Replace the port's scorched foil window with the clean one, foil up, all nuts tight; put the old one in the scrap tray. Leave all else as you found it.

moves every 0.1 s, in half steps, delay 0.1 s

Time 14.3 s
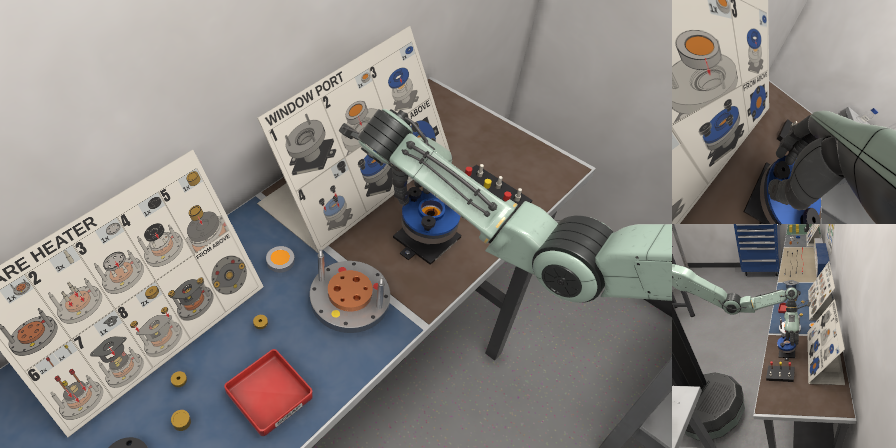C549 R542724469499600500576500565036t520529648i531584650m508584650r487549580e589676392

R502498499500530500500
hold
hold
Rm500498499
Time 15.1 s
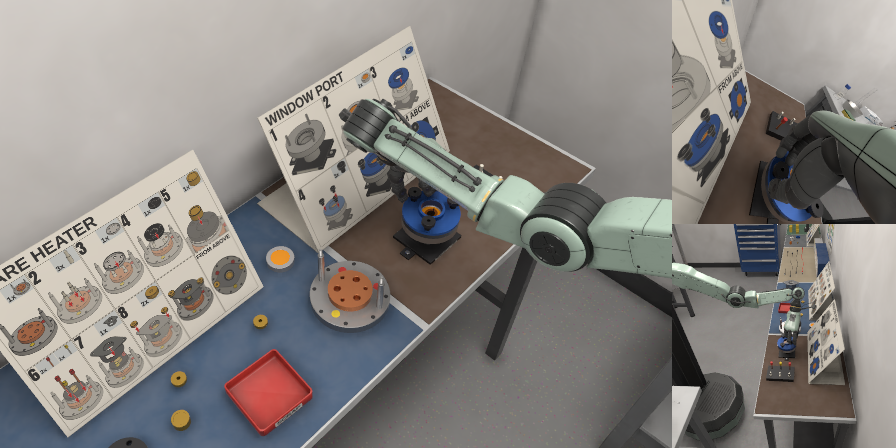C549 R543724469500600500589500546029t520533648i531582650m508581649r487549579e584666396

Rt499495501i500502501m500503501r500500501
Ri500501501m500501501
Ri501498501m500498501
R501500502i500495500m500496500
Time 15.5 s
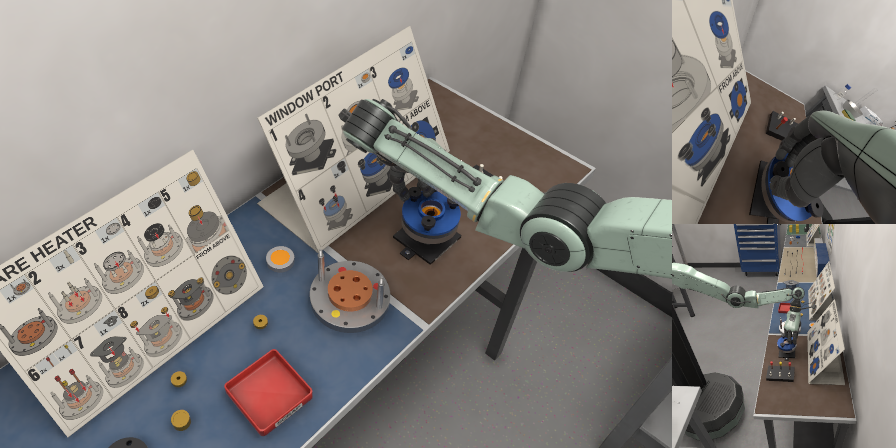C549 R543724469500600500589500546028t520533648i530581650m508580649r487549579e584666396

Ri500494500m500495500
Ri500494500m500495500
R499500498i500494500m500495500
Ri500494500m500498500
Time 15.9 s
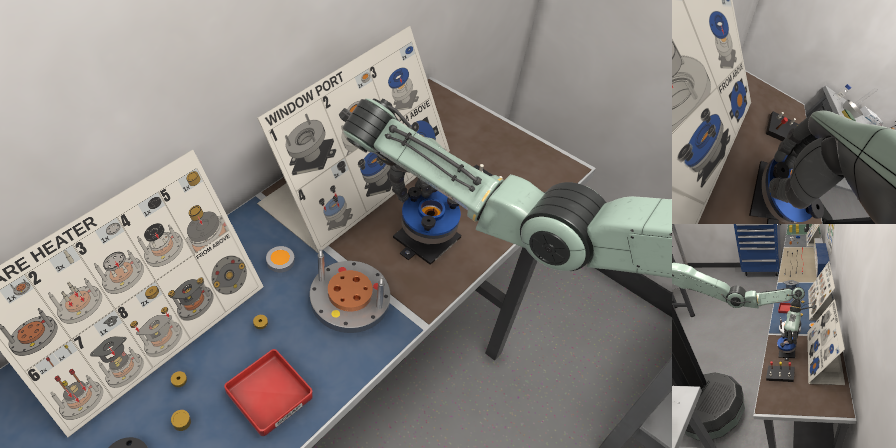C549 R543724469500600500589500546024t519531648i531574650m508575650r487549580e584666396

Rt501505499i500498499m500498499
Rt502518495i499492496m500492496r500500497
Rt504533488i497485493m499485492r500500496
Rt505542481i496479490m499479489
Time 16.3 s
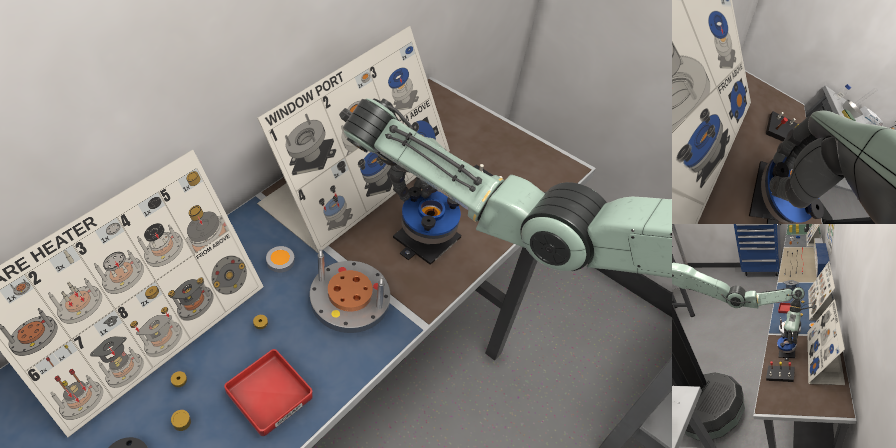C549 R543724469500600500589500546018t520535648i531571650m508573650r487549579e584666396

Rt505540482i496479491r500500497
R499498498500498500500i496478491m498479490r500500497
R498498501500482500500t505540482r500500497
R498498501498462501500r500501497
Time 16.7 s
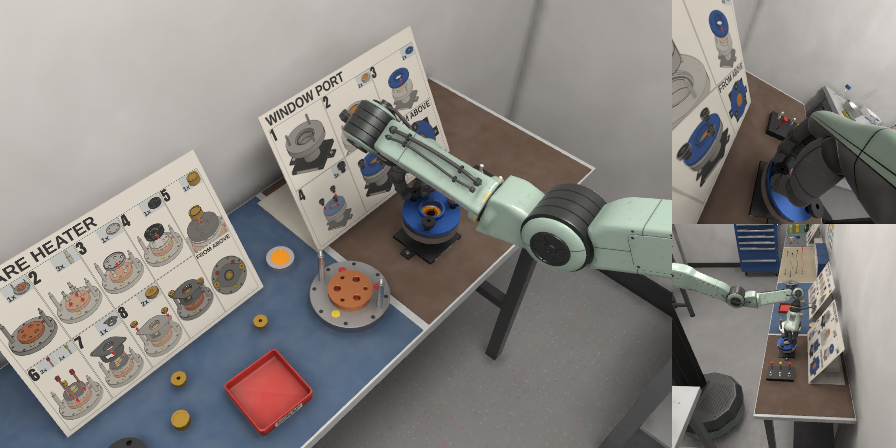C549 R543724469500600500588500547015t520537647i531570649m510572649r487549574e584667396

R499498498500450500500r500501497
R502498499502446499500
R500498500500450500500t501539482r500501497
R500498500501458502500
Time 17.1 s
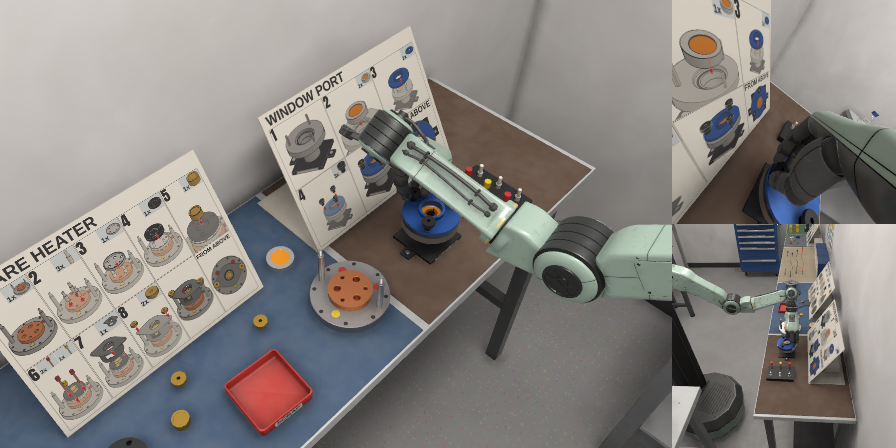C549 R543724469500600500567500574013t525538647i531570650m507570649r487550571e591679390

R499498503501464502500
R499498503500466500500t494538482i495476489m500484491r500501498
R496498502500468500500
R496498500500468500500t490538482m500485492
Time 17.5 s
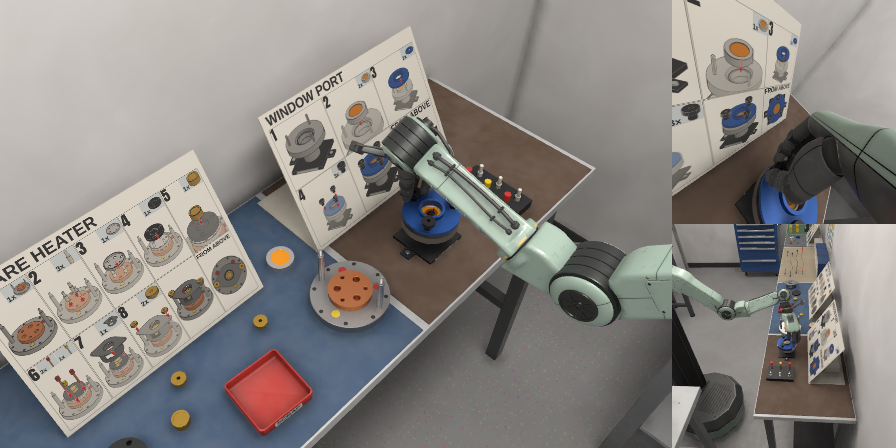C549 R543724469500600500544500590011t530539647i529571650m507568648r487551568e598687386

R498500496500468500500
R500500496501468502500t489538482
R500500496499466503500
R500500496498466501500t486537482i502474488
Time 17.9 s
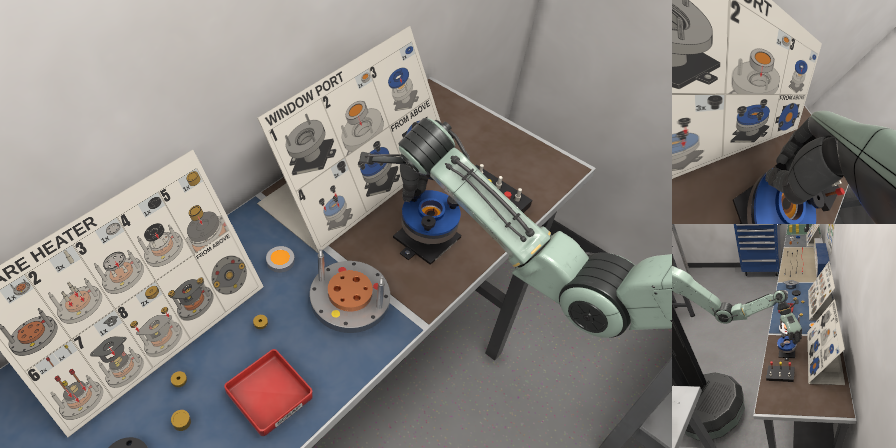C549 R543724470500600501521499598011t531540647i524571650m507568648r486551567e602692384

R501498497498478501500t485537482
R501500497498490501500t484537482
hold
Rt484537482i503473488
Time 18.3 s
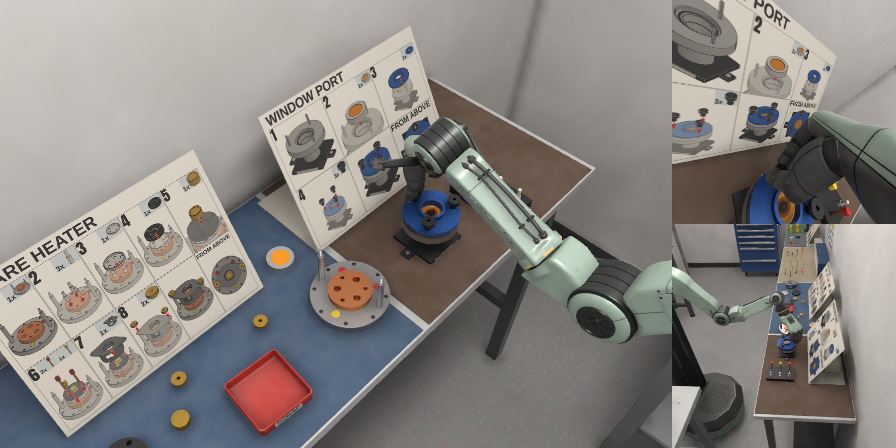C549 R542724470500600500505500600011t530540647i523571649m507568648r486551567e606694383

R502498499500500500500
Rt485538481i500477490
Ri497499499m499477488
Rt497538482i500510505m499472486
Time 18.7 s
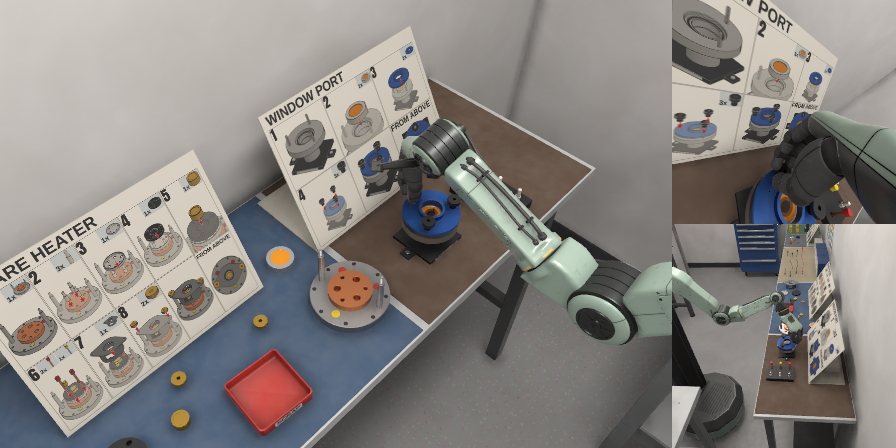C549 R541723469500600501503499600006t516539647i530554643m508576650r486551567e605694383

Ri502511506m501470484
Rt499535483i501508504m506471483
R512506512t512534484i499497498m504473487
Rt516524489m498472486
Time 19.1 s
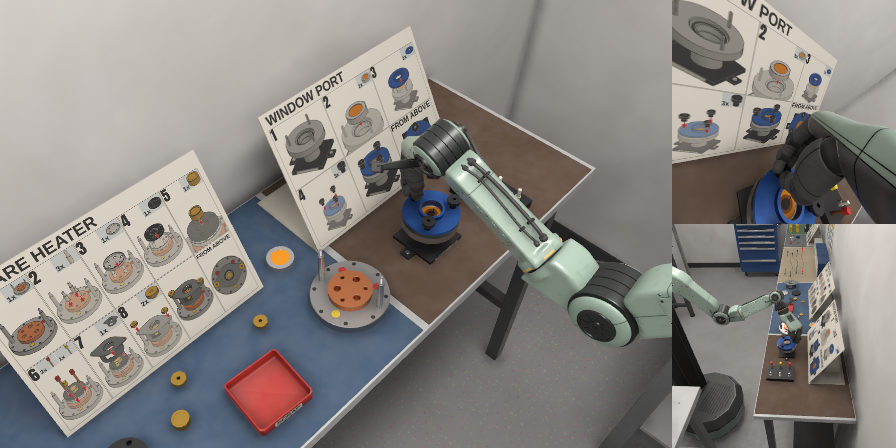C549 R541722468499600501503499600000t508552642i528553643m508579652r486551567e605694383

Rt515520492i500501500m496477489
R510508507500504500500t506508498m497491497
R513510505500508500500t501500500m502502501
R512510508500510500500i501502501m500502500
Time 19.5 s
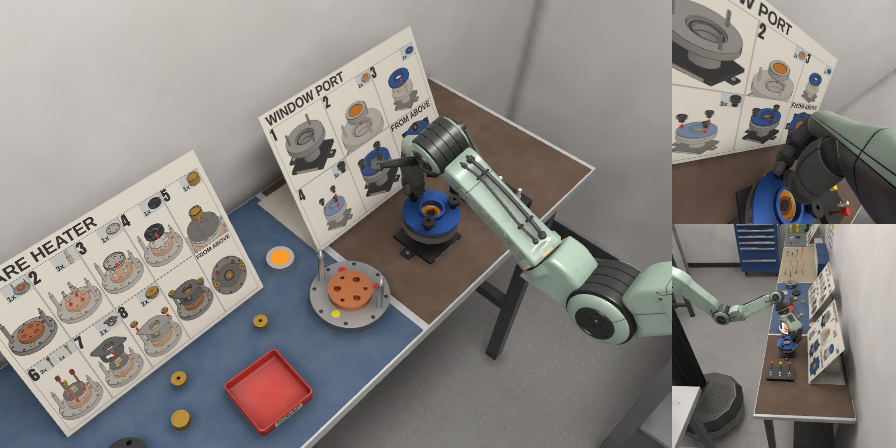C549 R541722468500600500504500600000t506551642i527550641m510578651r486551567e605693384

R509512505498508501500t499500499i501503502m500502500
R503512503498508501500t499500499i501503501m501502500
R501512502500508500500t499498500i501505502m500503500
R500512500499508498500t502491502i503517505m499505499r500499503
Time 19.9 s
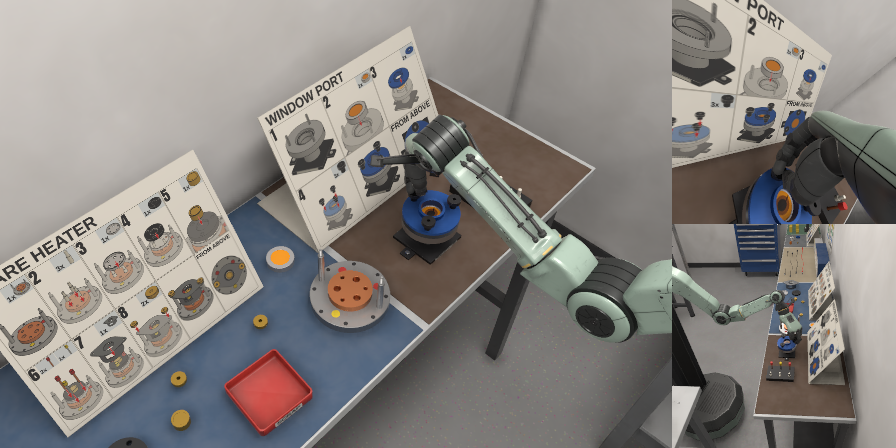C549 R543722469500600500510500600000t507550642i528551641m511580652r486551567e604693384

R502512499499508498500t508481506i503530508m499506499r500497507
R503512501500508500500t511475507i503537509m499504499r500497508
R503514501498508501500t514475506i502539507m499500499r500498507
R501516502497508499500t507491502i501538506r500500506
